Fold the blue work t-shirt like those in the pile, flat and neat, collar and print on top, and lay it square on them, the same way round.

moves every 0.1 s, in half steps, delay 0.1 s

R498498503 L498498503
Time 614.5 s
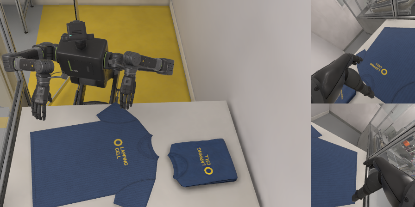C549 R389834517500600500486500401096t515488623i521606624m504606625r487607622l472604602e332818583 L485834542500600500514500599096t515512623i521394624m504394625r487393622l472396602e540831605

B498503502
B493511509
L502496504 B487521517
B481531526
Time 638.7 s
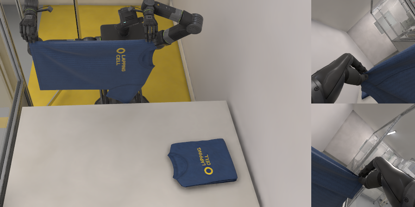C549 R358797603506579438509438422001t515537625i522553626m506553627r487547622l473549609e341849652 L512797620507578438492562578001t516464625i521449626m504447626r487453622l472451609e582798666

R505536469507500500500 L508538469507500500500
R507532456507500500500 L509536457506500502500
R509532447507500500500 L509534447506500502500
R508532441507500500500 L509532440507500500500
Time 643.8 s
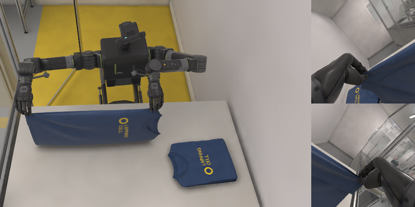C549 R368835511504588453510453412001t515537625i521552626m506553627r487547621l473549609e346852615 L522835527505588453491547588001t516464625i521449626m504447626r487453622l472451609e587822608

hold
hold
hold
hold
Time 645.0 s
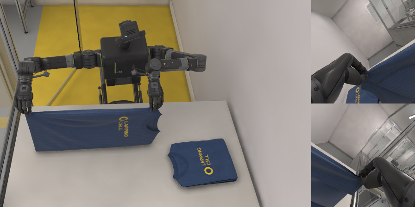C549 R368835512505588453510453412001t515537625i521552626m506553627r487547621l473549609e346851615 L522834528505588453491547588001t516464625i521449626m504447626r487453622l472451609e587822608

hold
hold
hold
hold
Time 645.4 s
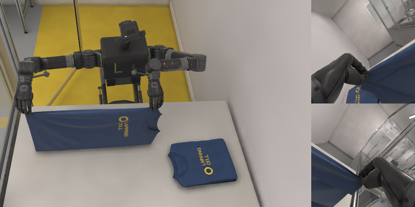C549 R368834512505588453510453412001t515537625i521552626m506553627r487547621l473549609e346851615 L522834529505588453491547588001t516464625i521449626m504447626r487453622l472451609e587822608

hold
hold
hold
hold
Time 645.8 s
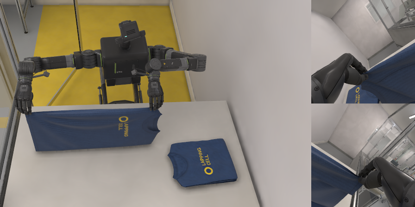C549 R368834512505588453510453412001t515537625i521552626m506553627r487547621l473549609e346851615 L522834529505588453491547588001t516464625i521449626m504447626r487453622l472451609e587822608

hold
hold
hold
hold
hold
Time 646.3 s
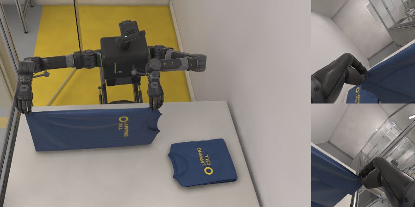C549 R368834512505588453510453412001t515537625i521552626m506553627r487547621l473549609e346851615 L522834529505588453491547588001t516464625i521449626m504447626r487453622l472451609e587822608

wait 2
R502496504
R501496506 L501498506 B501500500
R500496510 L500498510 B503500500
R499496514 L501498516 B506500500
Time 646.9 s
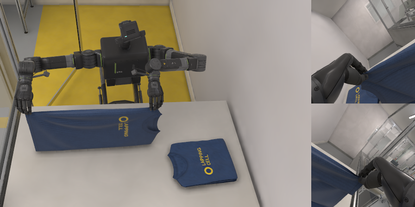C549 R368834512505588453510453412001t515537625i521552626m506553627r487547621l473549609e346852615 L521834529505588453491548588001t516464625i521449626m504447626r487453622l472451609e587822608

R500496517 L502498518 B508499500
R500498520 L499498522 B509499500
R498498526 L497496525 B511499500
R497496532 L498496530 B513499500
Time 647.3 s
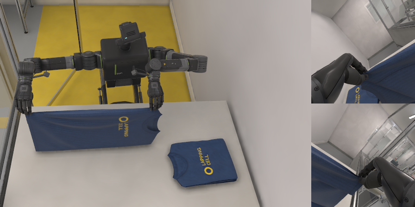C549 R368835512505588453510453412001t515537625i521552626m506553627r487547621l473549609e346852614 L521835528505588453491548588001t516464625i521449626m504447626r487453622l472451609e588822606

R498496533 L499498532 B514499500
R499498532 L498500533 B514499500
R497496535 L499498536 B515499500
R497496538 L497496538 B516499500
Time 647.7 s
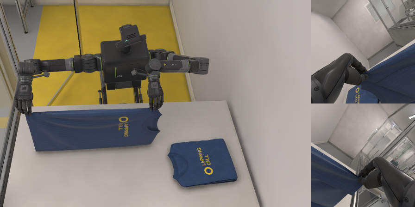C549 R368835512504588453510453412001t515537625i521552626m506553627r487547621l473549609e346854613 L522835528505588453491548587001t516464625i521449626m504447626r487453622l472451609e590822601

R497496535 L497496535 B515499500
R498496533 L498498533e503488512 B515499500
R498496533 L498498533 B514499500
R498496530 L499498532 B513499500
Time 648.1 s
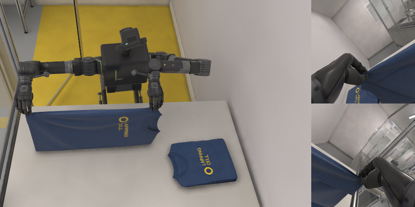C549 R368834512504588453510453412001t515537625i521552626m506553627r487547621l473549609e346855611 L522834528505588453491548587001t516464625i521449626m504447626r487453622l472451609e592820597

R499498529 L499498529 B512499500
R498496526 L500496524 B510499500
R498498520 L500498520 B508499500
R500496517 L500496517 B506500500
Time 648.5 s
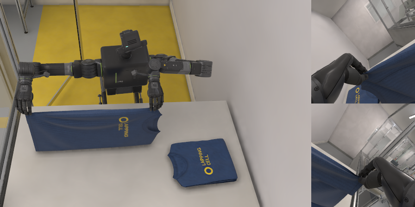C549 R368834512504588453509453412001t515537625i521552626m506553627r487547621l473549609e346857609 L522834528505588453491548588001t516464625i521449626m504447626r487453622l472451609e593819593

R501496513 L501498513 B504500500
hold
hold
hold
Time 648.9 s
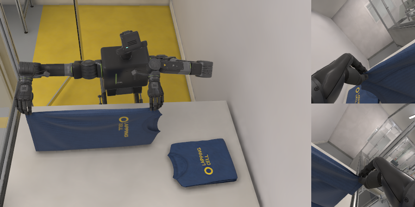C549 R368834512504588453510453412001t515537625i521552626m506553627r487547621l473549609e346857609 L522834528505588453491548587001t516464625i521449626m504447626r487453622l472451609e593819592

hold
hold
hold
hold
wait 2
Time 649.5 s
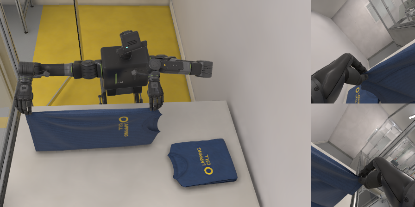C549 R368834512505588453510453412001t515537625i521552626m506553627r487547621l473549609e346857609 L522834528505588453491547588001t516464625i521449626m504447626r487453622l472451609e593819592

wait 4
R504502498 L501502498
R505508494 L503508492
R503516485 L503516485502500501500
R502520480503500500500 L505520479
R504526474 L506528475502500501500
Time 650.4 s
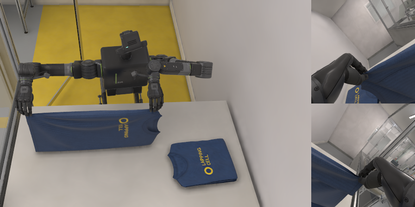C549 R369836510505588453510453412001t515537625i521552626m506553627r487547621l473549609e346857609 L522836527505588453491547588001t516464625i521449626m504447626r487453622l472451609e593820591

R506530467503500500500 L507534470503500500500
R508538461 L507540463504500501500
R507542456503500502500 L507542456
R507548453504500501500 L507548453504500501500
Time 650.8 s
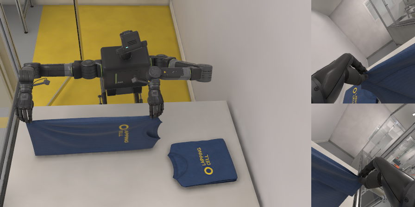C549 R369843504505589455509455411001t515537625i521552626m506553627r487547621l473549609e346857607 L522843520505589455491545589001t516464625i521449626m504447626r487453622l472451609e593824588

R506550450 L509550450e494524481
R508550449503500500500 L508552449502500501500
R508548449 L508550449502500501500
R508548449502500501500 L508550449
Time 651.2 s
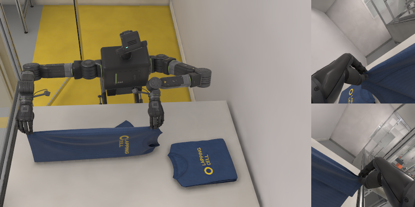C549 R370853493505590457510457410001t515537625i521552626m506553627r487547621l473549609e347855603 L524853510505590457491543590001t516464625i521449626m504447626r487453622l472451609e592830584

R508550449502500501500 L509548447502500501500
R509548447502500501500 L509550447
R507546446 L509548447500500500500e487522481
R507546446 L508548449
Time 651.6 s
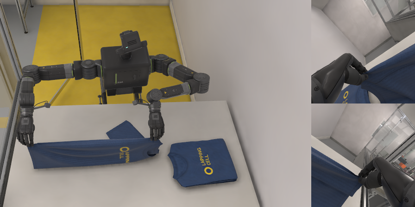C549 R372864483505591459510459409001t515537625i521552626m506553627r487547621l473549609e348854596 L525864499504591459490541591001t516464625i521449626m504447626r487453622l472451609e591836580

R506546447500500500500 L508546449500500500500
R507546446 L507548446
R507546446 L508546444
R509544447 L507546446
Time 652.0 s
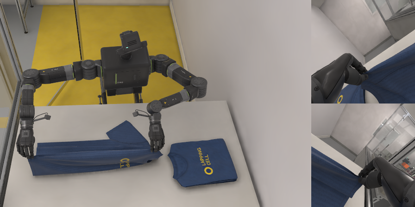C549 R373874471505591460510459409001t515537625i521552626m506553627r487547621l473549609e351855588 L526874488504591460491541591001t516464625i521450626m504448626r487453622l472451609e588841576

R509544447 L509546447
R507544446e525502449 L509546447e474524478
R508544444e529502447 L510544445
R507542446 L507542446
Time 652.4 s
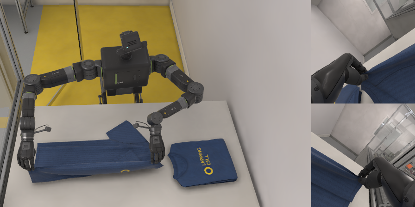C549 R374884460505591460510459409001t515537625i521552626m506553627r487547621l473549609e355856578 L527884476504591460491540591001t516464625i521449626m504448626r487453622l472451609e583847571

R509542447 L507544446
R508538449497502500500 L508540449497500500500
R507534453 L508536451
R506532457 L507532456
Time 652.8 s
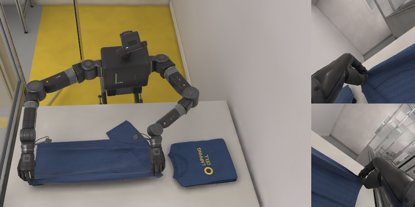C549 R375893448505591459510459409001t515537625i521552626m506553627r487547621l473549609e361858568 L528893465504591460491541591000t516464625i521449626m504447626r487453622l472451609e577853567

R505530459497500500500 L505530459497498500500
R507528460 L505526462e463518483
R505524462 L506526465496500499500e465516484
R506520467497500500500 L506522467
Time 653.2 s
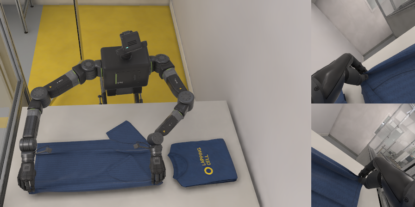C549 R376900439505591458510458410001t515537625i521552626m506553627r487547621l473549609e368862559 L529900456504591459490542590000t516464625i521449626m504447626r487453622l472451609e570858564

R506520472 L506520472
R505516476 L503518475
R504514478497502500500 L504514478
R504510481 L504514481497500500500
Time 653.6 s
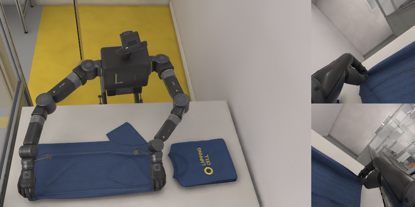C549 R377905433505590458510457410001t515537625i521552626m506553627r487547621l473549609e377866552 L530905449505590457490543590000t516464625i521449626m504447626r487453622l472451609e564861561

R503510485 L503510485
R505508489499500502500 L504508488
R505504494 L503504492
R504500498 L502502497
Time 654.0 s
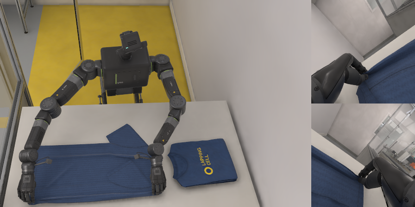C549 R377907429505590456510456411001t515537625i521552626m506553627r487547621l473549609e383868548 L530907445504590457490544589000t516464625i521449626m504447626r487453622l472451609e560863560

hold
hold
hold
hold
hold
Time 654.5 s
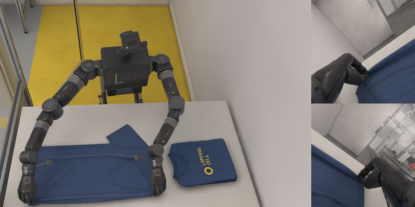C549 R378908428504590456510456411001t515537625i521552626m506553627r487547621l473549609e386868547 L531908445504590456490544589000t516464625i521449626m504447626r487453622l472451609e559863560

hold
R504494505
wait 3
Rt504531485i498480491m499490494r500503501l499502500 Lt503468484i498517492m501508495r500498500l500498500
R503494507500498500500t502513494i499496498m498502497r500508500l497509501 L502496504498498499500t501486493i499502498m500497498r499489501l498491501
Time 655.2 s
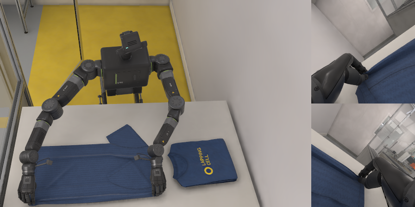C549 R378908428504590456510456411001t515537625i521552626m506553627r487547621l473549609e385868547 L531908445504590456490544589000t516464625i521449626m504447626r487453622l472451609e559863560

Rt501491499i500513500m499513499r499518501l498519501 L502494504t500507499i500486500m500486500r499479501l499480501
R501494506t501483500i501518500m500516499r500519500l500520500 L500492503t499516500i500482500m500482500r499475501l500478500
R502492504t500481501i500518500m500515500 L502492501t499519501i500483499r501485499l501486499
R505490504t500489501i500511499r501509499l501508499 Lt500511501i500489500m500492500l501493499
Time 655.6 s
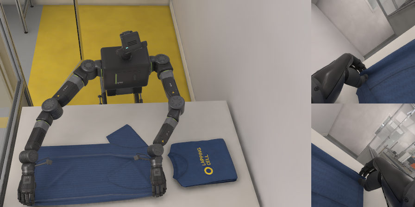C549 R377908428505590456510456411018t515531624i521563626m504564625r487563622l471566610e385868547 L531907445505590456490544589017t515469624i521437626m504435625r486433623l471433610e559863560

Rt500497500i500503499m500503500r500506500l501504499 L500494503t500503500i500496500m500498500l501497499
R504492505 L500492503l501498500
R502492504498502499500t500501500l501501500
R502490504 L502494504
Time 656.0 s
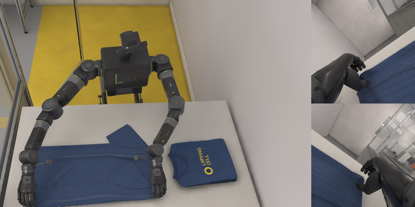C549 R378907428505590456510456411037t515520624i521572625m504573625r487573622l472574609e385868547 L531907444505590456490544589036t515479624i521427626m504428625r487427621l472426609e558863559

R504490505 L502492504
R504486505 L502488504497500500500
R503480507 L500480503
R503472507497500500500 L503472502
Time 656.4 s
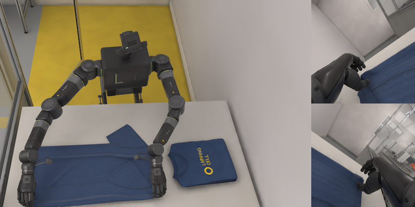C549 R378905428505590456509456411036t515521624i521572625m504572625r487573622l473575609e385867547 L531906444505589456490545589036t515479624i521428626m504428625r487427621l473425609e559862560

R501462508 L502462504
R502454511 L500456510
R503452517502500501500 L500456517e513472502
R504454522504500501500e477470515 L501456523503500500500
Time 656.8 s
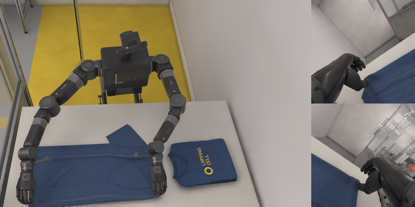C549 R377899428505589455509454411036t515521624i521572625m504572625r487573622l473575609e381865549 L530899445505589455490545589036t515479624i521428626m504428625r487427621l473425609e560859560

R500458527504500501500e474470516 L500460524504500501500
R497464528504500501500 L500466524504500501500
R500478520 L499478519
hold
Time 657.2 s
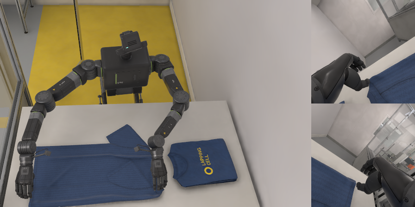C549 R377892433504590457510457410036t515521624i521572625m504572625r487573622l473575609e375859553 L530892449505590457490544589036t515479624i521428626m504428625r487427621l473425609e565854561

L502498504502500501500
hold
hold
L500496503
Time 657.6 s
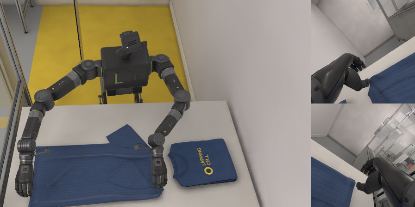C549 R377891433504591458510458410036t515521624i521572625m504572625r487573622l473575609e374858553 L530891450505591458490542590036t515479624i521428626m504428625r487427621l473425609e565853562

R501494508t500502500r500497500l500497500 L500496507t500499500i500502500r500503500l500503500
R501496513503500500500t500508499i500496500m500498500 L495496516502500501500t501493499i500505499m500502499
R499496522t500502500i500498500l500498500 L491496530504500501500t500498500i500503500m500503500r500501500l500501500
R499496532504500501500t500505499i500497499 L485496541t500496500i500503500m500502500r500501500l500501500
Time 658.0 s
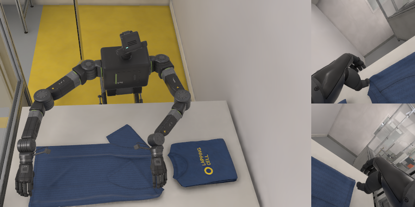C549 R377891434504591458510458410033t515524624i521571625m504572625r487571622l472572609e374858554 L530891451505591458490542590033t515477624i521430625m504428625r487429621l472427609e566853562

R496494539507500500500t500498500i500499500m500498500 L482498552506500499500t501489498i500506499m500503500
R496494546509498501500 L477498562509500501500t500501500i500499500m500501500
R496496554509498501500m500499500 L473496572512500501500e523482512
R494498563512500501500 L467496583512502501500m500499500e525480513
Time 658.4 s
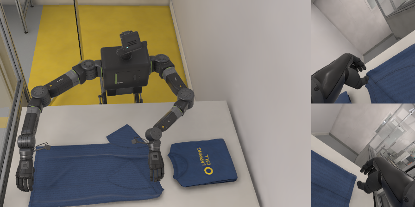C549 R376891441504593462510462408029t515525624i521569625m504569625r487570622l472572609e368857560 L526891460505592462489539592021t516469623i521435625m504432625r487430621l472428609e571852564

R494498570513500499500 L462498593513502502500e522480514
R493498574514500501500 L459498601513500502500e519482514
R492500576513500502500 L458496606516500502500e513484509
R492502576516500502500 L458498606516500502500e510486507
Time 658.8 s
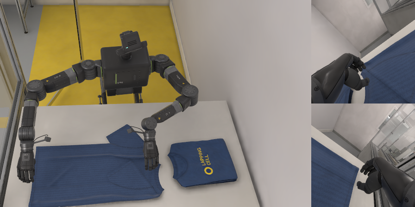C549 R375891454504595470510470405030t515524624i521569625m504569625r487570622l472572609e360855569 L518890478503595469490531594030t515476624i521431625m504431625r487430621l472428609e577847567

R492502576516498502500 L457498604516500502500e506488505
R493500574516498502500 L457498604516500502500e499484502
R493502574514500501500 L458498606516500502500e496486499
R493502574514500501500 L458498606516502502500e490484497
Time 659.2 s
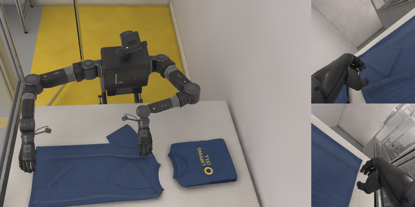C549 R373892469502598480511480403030t515524624i521569625m504569625r487570622l472572609e354855580 L510891499502598479489522597030t515476624i521431625m504431625r487430621l472428609e578845568

R493506574513500502500 L457504604516502502500e483488493
R494510573512500501500 L456510602514500501500e477492488
R494518570512500501500 L458520598512500501500e473500486
R493520564512498501500 L462524591512500501500e470504483
